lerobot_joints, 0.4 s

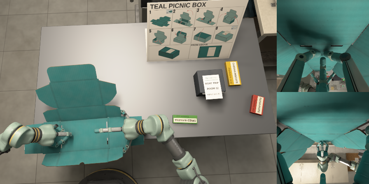R joints 48 45 -43 94 -97 87 35, 495 -134 50, -3 83 -56, -88 25 42, 142, tips 0 -107 128, 95 54 129, -94 54 130. L joints 68 39 -72 104 -118 86 67, 492 80 18, 2 -48 -88, 85 47 -23, 11, tips 0 11 144, 10 -9 145, -14 -8 147. Torso joints 334. Base. Camera 419 -253 1016, 25 -1 -97, -5 -100 0
{"right_j1.pos": 47.6, "right_j2.pos": 44.6, "right_j3.pos": -43.3, "right_j4.pos": 94.3, "right_j5.pos": -97.0, "right_j6.pos": 87.5, "right_j7.pos": 35.2, "right_grip.pos": 100, "right_thumb_x.pos": 0.0, "right_thumb_y.pos": -107.2, "right_thumb_z.pos": 128.1, "right_index_x.pos": 95.1, "right_index_y.pos": 54.3, "right_index_z.pos": 129.1, "right_middle_x.pos": -94.1, "right_middle_y.pos": 54.5, "right_middle_z.pos": 129.7, "left_j1.pos": 68.5, "left_j2.pos": 38.7, "left_j3.pos": -71.6, "left_j4.pos": 104.1, "left_j5.pos": -117.9, "left_j6.pos": 85.9, "left_j7.pos": 67.3, "left_grip.pos": 8, "left_thumb_x.pos": 0.0, "left_thumb_y.pos": 10.9, "left_thumb_z.pos": 144.2, "left_index_x.pos": 10.3, "left_index_y.pos": -9.0, "left_index_z.pos": 145.3, "left_middle_x.pos": -14.0, "left_middle_y.pos": -7.6, "left_middle_z.pos": 146.6, "t1.pos": 333.9, "forward.pos": 0.0, "left.pos": 0.0, "turn_left.pos": 0.0}

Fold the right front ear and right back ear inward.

{"right_j1.pos": 50.6, "right_j2.pos": 44.5, "right_j3.pos": -45.1, "right_j4.pos": 96.2, "right_j5.pos": -99.8, "right_j6.pos": 88.8, "right_j7.pos": 39.0, "right_grip.pos": 100, "right_thumb_x.pos": 0.0, "right_thumb_y.pos": -94.2, "right_thumb_z.pos": 136.7, "right_index_x.pos": 77.4, "right_index_y.pos": 45.2, "right_index_z.pos": 141.4, "right_middle_x.pos": -75.7, "right_middle_y.pos": 43.6, "right_middle_z.pos": 142.1, "left_j1.pos": 68.0, "left_j2.pos": 38.6, "left_j3.pos": -72.1, "left_j4.pos": 103.6, "left_j5.pos": -118.0, "left_j6.pos": 85.9, "left_j7.pos": 67.0, "left_grip.pos": 16, "left_thumb_x.pos": 0.0, "left_thumb_y.pos": 23.4, "left_thumb_z.pos": 149.3, "left_index_x.pos": 18.4, "left_index_y.pos": -6.7, "left_index_z.pos": 148.3, "left_middle_x.pos": -14.3, "left_middle_y.pos": -7.9, "left_middle_z.pos": 146.8, "t1.pos": 333.6, "forward.pos": 0.0, "left.pos": 0.1, "turn_left.pos": 0.0}
